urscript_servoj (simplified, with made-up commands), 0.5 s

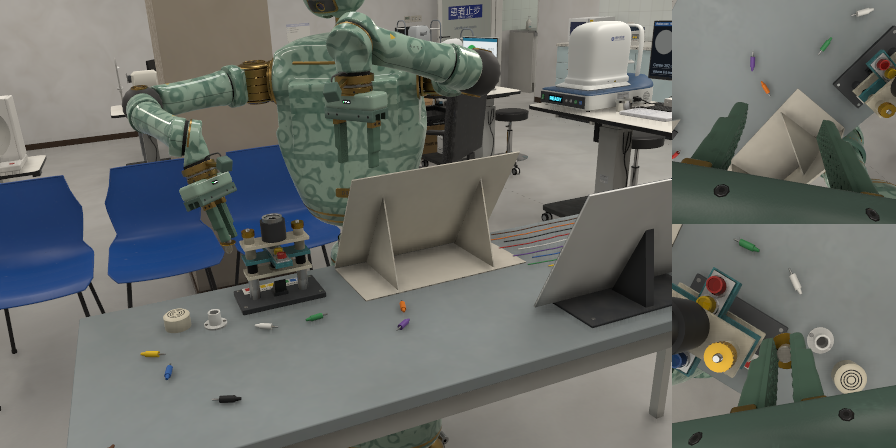R joints 93 47 -95 95 -105 75 -49, 526 -182 188, 11 34 -94, 96 -28 1, 13. L joints 100 18 -75 75 141 -136 -103, 537 96 342, 0 -1 -100, -51 -86 1, 62. Torso joints 356. Base. Camera 1590 268 603, -92 -19 -34, -18 98 -7
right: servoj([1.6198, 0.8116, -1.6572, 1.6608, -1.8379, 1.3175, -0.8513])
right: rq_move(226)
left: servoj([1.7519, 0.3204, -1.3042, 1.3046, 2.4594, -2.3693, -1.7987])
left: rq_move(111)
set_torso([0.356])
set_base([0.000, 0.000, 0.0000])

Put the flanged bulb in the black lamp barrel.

right: servoj([1.7312, 0.7935, -1.6085, 1.9623, -1.8842, 1.4272, -0.5677])
right: rq_move(254)
left: servoj([1.7516, 0.3200, -1.3039, 1.3038, 2.4582, -2.3694, -1.7995])
set_base([0.000, 0.000, -0.0001])
